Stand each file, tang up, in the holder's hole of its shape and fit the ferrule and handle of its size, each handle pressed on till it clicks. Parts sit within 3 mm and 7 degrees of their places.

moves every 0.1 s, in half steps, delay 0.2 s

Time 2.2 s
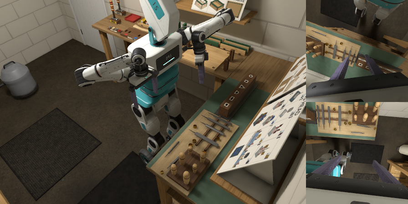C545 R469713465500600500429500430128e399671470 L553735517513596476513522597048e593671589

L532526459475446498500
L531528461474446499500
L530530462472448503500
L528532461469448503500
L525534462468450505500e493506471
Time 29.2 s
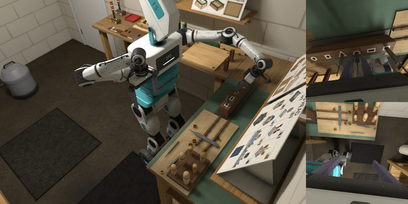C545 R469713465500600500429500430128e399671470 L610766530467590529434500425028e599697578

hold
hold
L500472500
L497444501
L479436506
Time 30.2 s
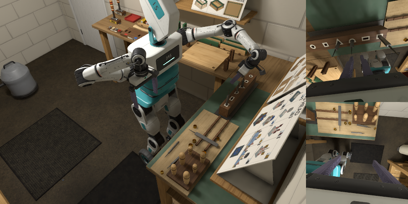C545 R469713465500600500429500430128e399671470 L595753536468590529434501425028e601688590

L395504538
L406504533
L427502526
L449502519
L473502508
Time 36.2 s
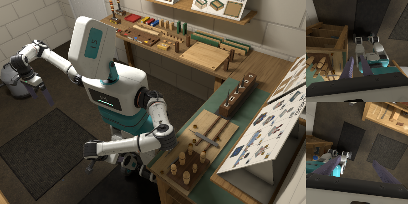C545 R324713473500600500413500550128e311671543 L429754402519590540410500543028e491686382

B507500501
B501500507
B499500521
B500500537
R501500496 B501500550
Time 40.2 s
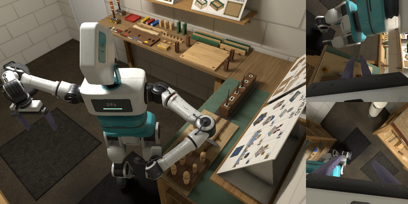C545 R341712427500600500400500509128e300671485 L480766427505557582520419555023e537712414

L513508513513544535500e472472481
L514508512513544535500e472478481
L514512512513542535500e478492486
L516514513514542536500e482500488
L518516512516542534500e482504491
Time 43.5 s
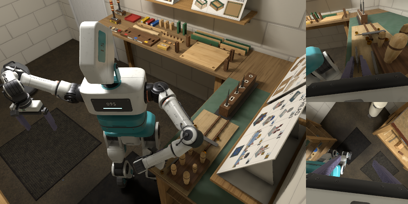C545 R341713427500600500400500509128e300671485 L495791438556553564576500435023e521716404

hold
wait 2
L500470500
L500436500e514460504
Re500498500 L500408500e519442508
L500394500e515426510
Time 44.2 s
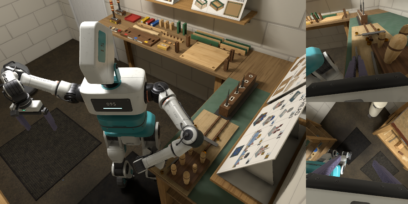C545 R341713427500600500400500509128e300671485 L496786438556553564576500435009e523711404

L500390500e508418513
L500394500503500499500e511430517
L499418502e507450514
L500444500e502458511
L500470500e497474505
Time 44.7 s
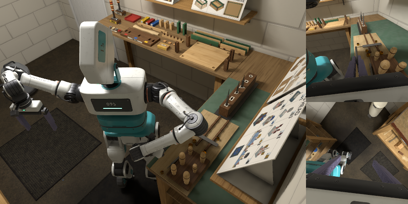C545 R341712427500600500400500509128e300671485 L495757437555554564576500434009e527693408

hold
L500498500
hold
L500500500
B498500506
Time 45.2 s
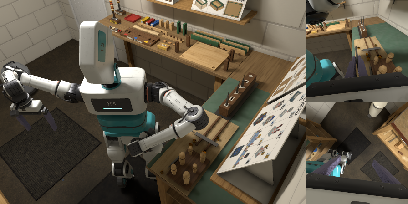C545 R341713427500600500400500509128e300671485 L496753437555553564576500435009e526689409

B495500517
B492500530
B489500541
R503500499 L502500501 B486499551
B483499559
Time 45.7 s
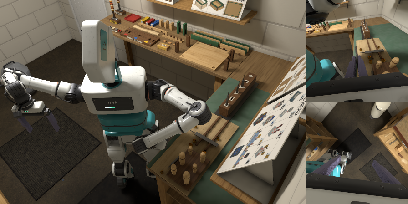C545 R347713423500600500400500501128e302671477 L500753446550553569581500441009e533689421

L501500503 B481499566
B480499572
B480498575
R501500498 B479498576
B479499575
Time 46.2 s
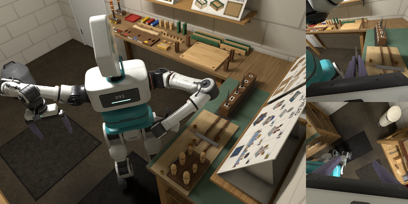C545 R367713415500600500403500475128e309670455 L509754477531553579593500464009e548689460

B480499572
B482499567
R498500499 B484499560
B486499551
R498500499 B489499541
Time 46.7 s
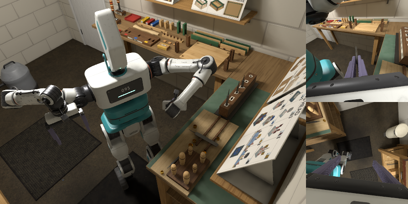C545 R390713412500600500413500450128e323670436 L510754509509553584599500490009e551689503

B492500530
R498502499 B495500518
L499500497 B498500507
R497500501 L499498497
hold
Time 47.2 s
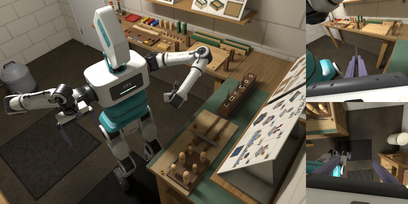C545 R398713412500600500419500442128e329671429 L508754521500553585600500500009e550689519

hold
hold
L521506476490492493500
L542514448479482484500
L562522428471474478500e503488524
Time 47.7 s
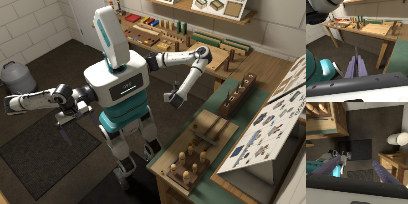C545 R397713412500600500418500442128e329671429 L509754518500556583600498502009e550689520

L576524414466470472500e503486524
L589520413462466470500e504488527
L599514417461464469500e505490532
L607506425462464470500e506494535
L615498435462464470500e504492537
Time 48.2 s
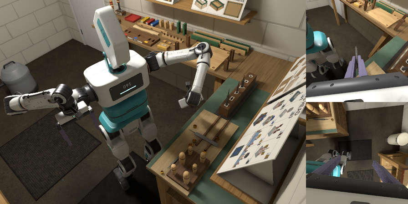C545 R397713412500600500419500442128e329671429 L531759497494579561591480535009e551687527

L619492447462462470500e505492544
L624484458461462472500
L624478472457466474500
L620470486453470476500
L616462503454468475500
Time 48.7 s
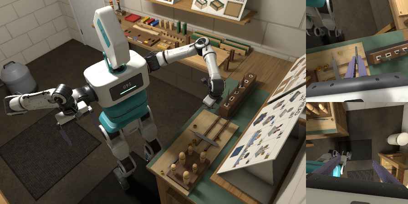C545 R397713412500600500419500442128e329671429 L564756484501596527567479572009e552686540

L615454519458466472500
L613454536466462472500e492516581
L612458553473458475500e490516570
L607464566478454478500
L604472579484450480500
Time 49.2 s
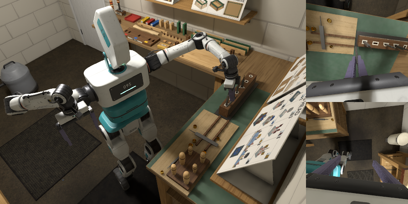C545 R397712412500600500419500442128e329671429 L595745491521598495534497594009e551691562

L597482589489448483500
L590488596493448486500
L583496603494448487500
L578504607498448489500
L572512612501448491500
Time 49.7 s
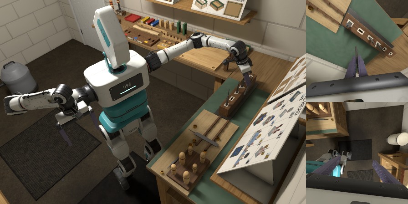C545 R397713412500600500419500442128e329671429 L621740516537593500487506599009e549697572

L564518617504450491500e495504511
L555524620507450493500
L549526621510450492500
L544526618514454493500
L538526609517460492500
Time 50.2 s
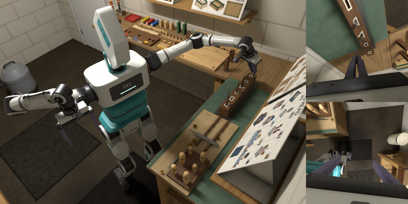C545 R397713412500600500419500442128e329671429 L638746549538590522442505581009e549699573

L525530579514472493500
L513530545511484495500
L507520519
hold
hold
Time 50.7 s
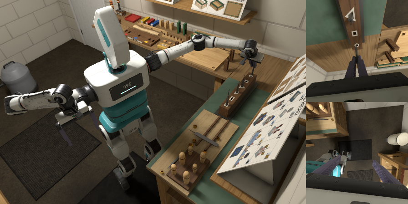C545 R397713412500600500419500442128e329671429 L644753568535585540425500566009e551699570

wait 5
L499500497
hold
hold
hold
L499502502
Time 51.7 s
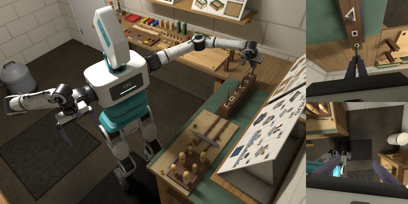C545 R397713412500600500419500442128e329671429 L644753567535585540425500566009e551699570

L496506502
L493508503
L494508501
L497508501
L499508502
L500510500
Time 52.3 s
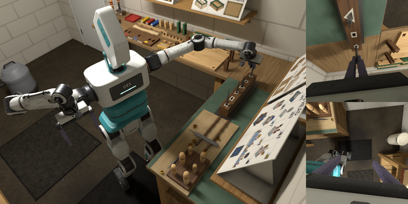C545 R397713412500600500419500442128e329671429 L643755567535585540425500566009e550701571

L500506500
hold
hold
L500524500
L500546500e504518501
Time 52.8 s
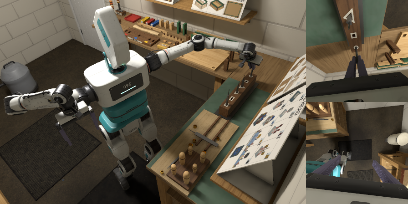C545 R397713412500600500419500442128e329671429 L643757568535585540425500566009e550701571

L500556500e504522501
L501556498
L499544497
L499530497500500500511
L499516497
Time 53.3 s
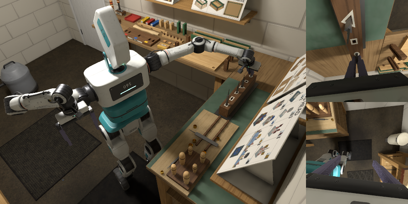C545 R397713412500600500419500442128e329671429 L643770568535585540425500566009e551705571

hold
hold
hold
hold
hold
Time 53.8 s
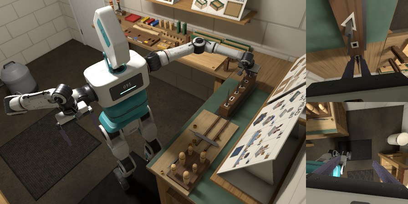C545 R397713412500600500418500442128e329671429 L643772567535585540425500566020e551705571

hold
L501500503
hold
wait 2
L500468500
L500434500
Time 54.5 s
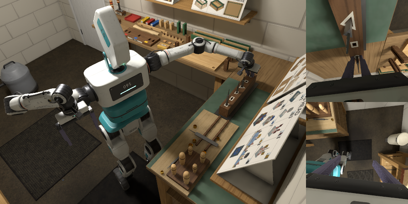C545 R397713412500600500419500442128e329671429 L643772568535585540425500566020e551705571

L499414502
L499406502
L500396500
L501394498
L500414500
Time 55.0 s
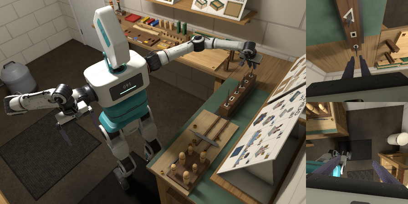C545 R397713412500600500419500442128e329671429 L643749568535585539425500566020e550701571

L500440500
L502468501
L500490500
hold
hold
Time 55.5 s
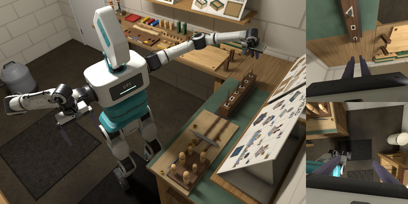C545 R397713412500600500419500442128e329671429 L643734568535585540425500566020e551696567

hold
hold
hold
L500502500
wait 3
B504500500
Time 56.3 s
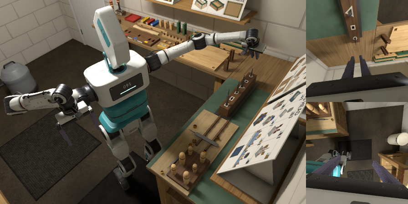C545 R397713412500600500419500442128e329671429 L643735568535585540425500566020e551696567

B515500499
B527500499
L504502493 B529500499
B519500499
hold
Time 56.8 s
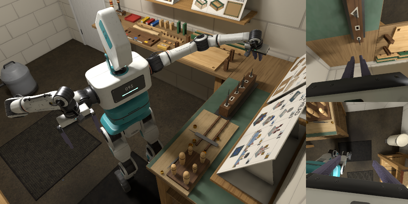C545 R403713404500600500418500442128e334671422 L648735559535585540425500567020e556696559

hold
hold
hold
hold
hold
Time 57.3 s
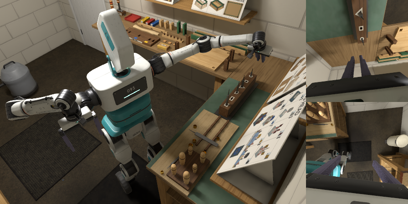C545 R403713404500600500418500442128e335671421 L649735558535585540425500567020e557696558

L498500496500498500480
L486506471494494501500
L470510444488488499500
L452514420483480501500
L439518404479474503500
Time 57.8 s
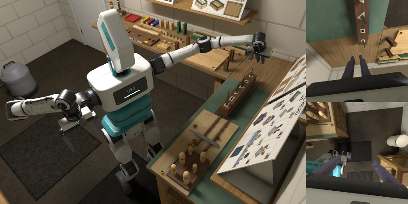C545 R403713404500600500418500442128e335671421 L646736552534586538422503563014e557697558

L429522397477470502500
L422526400477468502500
L417530404476464503500
L414530405476460503500
L414530405476458503500e503500492
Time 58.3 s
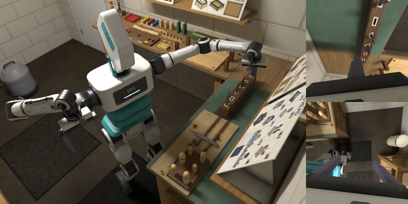C545 R403713404500600500418500442128e335671421 L627742525524593528408513536000e558698557

L414530405476456503500e501496491
L413528406477458502500
L411526410480462501500
L406526414483464503500
L404526417487468506500
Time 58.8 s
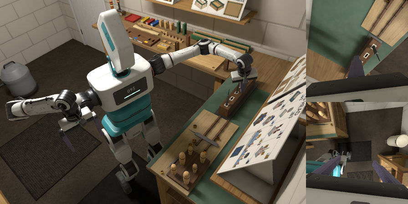C545 R403713404500600500418500442128e335671421 L603750500515597517401516496000e559698554

L401526425491472503500
L397528431495474504500e506494466
L395530437498476503500e505488456
L392534442501478503500
L391536447503480502500
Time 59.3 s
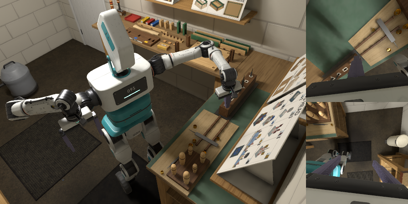C545 R403712404500600500418500442128e335671421 L576758480510599514406514469000e561697545

L393538451504480501500
L395540449504482498500
L397540446502484497500e493496416
L401542439499484497500e488500410
L407542431496484499500e482504409
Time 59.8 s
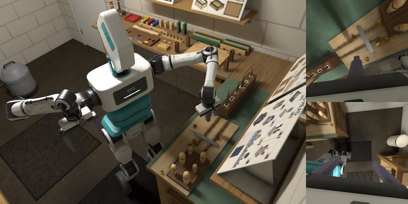C545 R403713404500600500418500442128e335671421 L547768465509598519413517454000e561696525

L412542420490486501500
L415538415487486501500
L417534411486488503500
L417532409482488505500
L419530412481488507500
